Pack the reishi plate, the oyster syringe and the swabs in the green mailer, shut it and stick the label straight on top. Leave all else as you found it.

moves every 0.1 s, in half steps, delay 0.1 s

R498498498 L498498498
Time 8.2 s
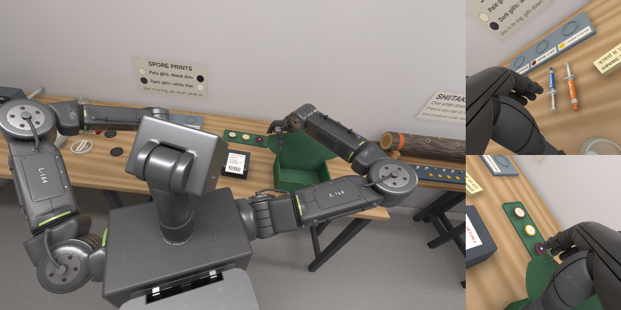C545 R557639415500600500470500595081t513490603i518589604m503590605r489590602l476588586e604594329 L451648409500600500530500405081t513510603i518411604m503410605r489410602l476412586e398583345

Re507520507
Re516546513
Re520570522
Re520578524
Re516574525
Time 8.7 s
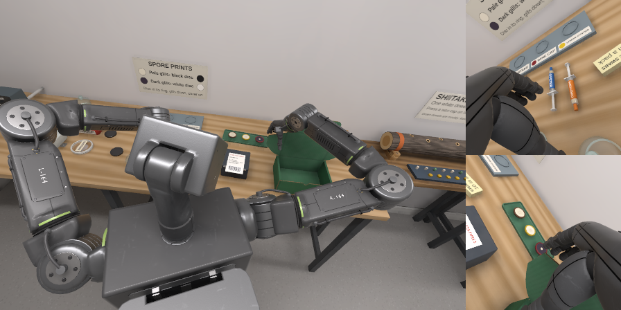C545 R557639415500600500470500596081t513490603i518589604m503590605r489590602l476588586e606600330 L451648409500600500530500405081t513510603i518411604m503410605r489410602l476412586e398583345

Re510564524
Re506556523
Re502546523
hold
hold
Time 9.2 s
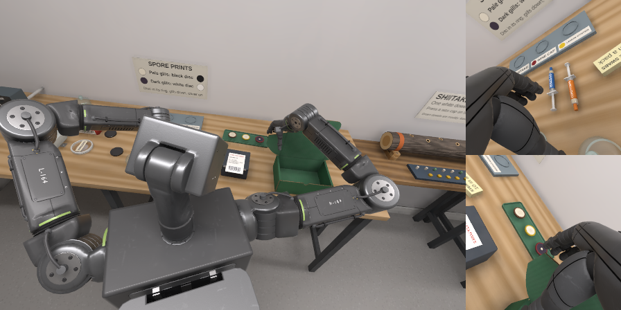C545 R557639415500600500470500596081t513490603i518589604m503590605r489590602l476588586e608614335 L451648409500600500530500405081t513510603i518411604m503410605r489410602l476412586e398583345

hold
hold
R477490490t500502501i500498501m500498500r500498500l500499501 L475494491502498500500
R454482486t500507501i500493501m500492500r500492500l500495503 L450488487504498501500
R423482490506494501500t500511501i500488501m500488500r500488500l500491504 L408480479508496503500
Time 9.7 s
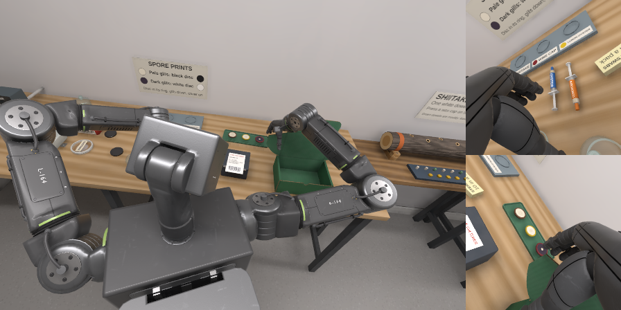C545 R556638414500600500470500595081t513491604i518588605m503588605r489588602l476587586e608615336 L450648409500600500530500405081t513510603i518411604m503410605r489410602l476412586e397583344

R398490502509488504500t500512500i500488500m500488500r500488500l501491504 L377474474509494504500e418500426
R381516527519478509500t500512500i500489500m500488500r500488500l501492503 L351468467511492504500e407504406
R373540550526468515500t500504500i500499500m500498500r500494500l500495502 L340466465511492504500e403514393
R368558568531460518500t501521498i500489499m500493499r500494500l500493501 L334464464511490504500e407526386
R365562571531456518500t500504500i500496500m500496500r500497500 L332464464511490506500e415536383
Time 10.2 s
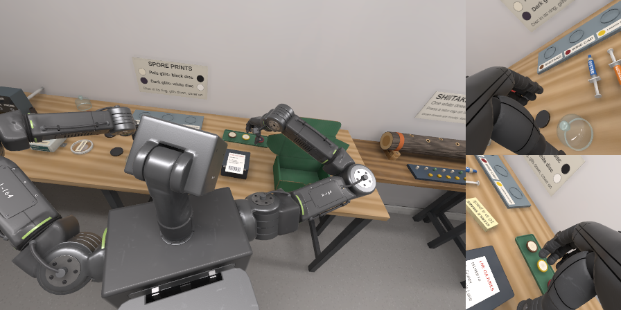C545 R532641420494599511458488590055t513506605i518573606m503574605r490572602l477575591e604621350 L421642403497600508535509407081t513510603i518411604m503410605r489410602l476412586e379584328

R358560568526454515500e443560593 L332464464511490506500e427546383
R351554561521450510500 L332464464511490506500e437554387
R343546551514448502500m500499500 L330464463513490506500e448560393
R336540542507446495500 L332464464513492506500e456572405
R332532531499446486500 L342468465511492506500
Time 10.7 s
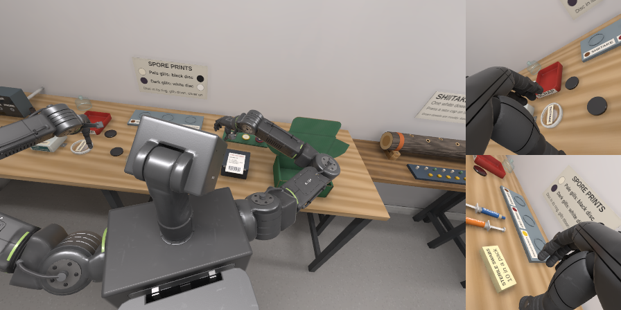C545 R504652434481596520433472569046t513510604i518569606m503569605r490569602l477570592e591634371 L388635397493599516540517410081t513510603i518411604m503410605r489410602l476412586e363594302

R327526522493446481500 L355472468509492506500
R326522518490444476500 L387476474509492506500
R328520516488444476500 L420482480
R337516513488446476500 L457488488
R354514510490452478500 L483494495
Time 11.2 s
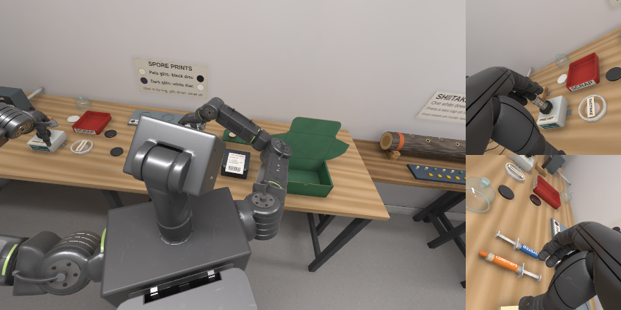C545 R463659440490599506406489533046t513510604i518569606m503569605r490569602l477570592e556638393 L358629391489597523544525414081t513510603i518411604m503410605r489410602l476412586e358606288

R385512506493462482500
R418508504496474489500
R457504502499486494500
R484500501
hold
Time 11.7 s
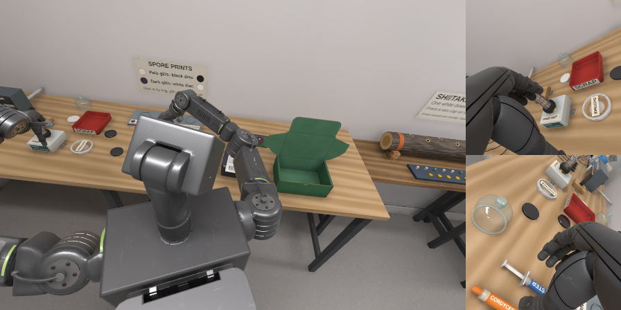C545 R442661441500600500401500511046t513510604i518569606m503569605r490569602l477570592e524633397 L356629391489597523544526414081t513510603i518411604m503410605r489410602l476412586e358607287

hold
L502498498
hold
hold
R505498497 L505496497
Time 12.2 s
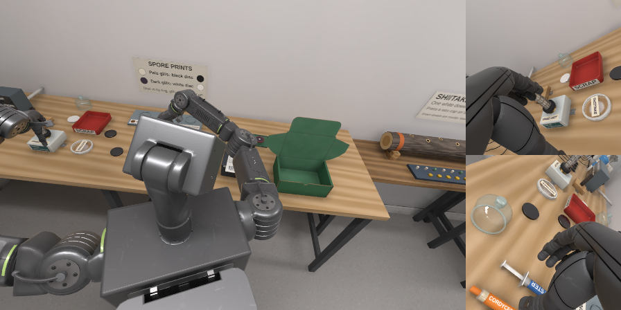C545 R442661441500600500401500511046t513510604i518569606m503569605r490569602l477570592e523633397 L356628391489597523544526414081t513510603i518411604m503410605r489410602l476412586e358607287

hold
R505498497
R505498497
hold
hold
B501500500
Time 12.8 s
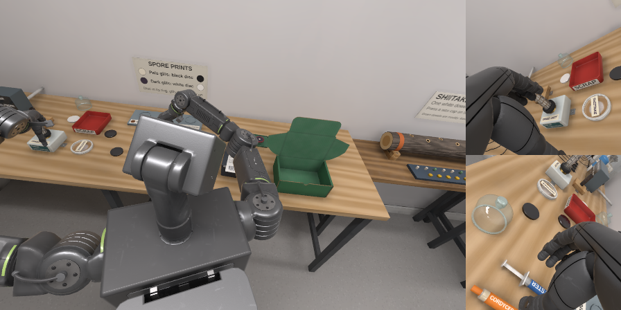C545 R443661441500600500401500511046t513510604i518569606m503569605r490569602l477570592e524633397 L356628391489597523544526414081t513510603i518411604m503410605r489410602l476412586e358607287

B508500500
B520500500
L501500504 B532500500
B539500500
B539500500
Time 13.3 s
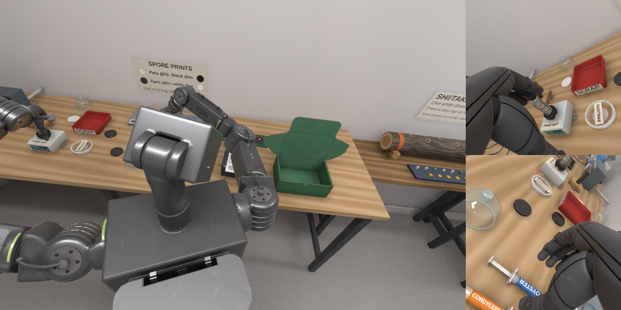C545 R440661449500600500401500511046t513510604i518569606m503569605r490569602l477570592e521633404 L354628399489597523544526414081t513510603i518411604m503410605r489410602l476412586e356607295

B532500500
B520500500
hold
hold
hold
